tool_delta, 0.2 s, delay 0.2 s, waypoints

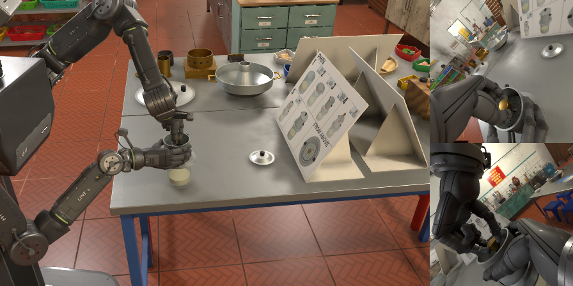R -113 695 1053, 52 12 85, 85 0 -52, 72, tips 13 -4 104, 18 81 105, 3 81 105, -11 81 102, -23 79 90. L -114 675 1054, 0 100 0, -15 0 -99, 15, tips 13 -25 104, 20 -53 105, 5 -52 105, -8 -34 53, -18 -33 47. Base. Camera 836, 0 55 84, 100 0 0

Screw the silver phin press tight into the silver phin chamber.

R499500500501500500485t498521501i500490502m500494500r500496501l500500500 L501499501500500588486t502483495i499507498m501508497r500500498l500500498 B500500500
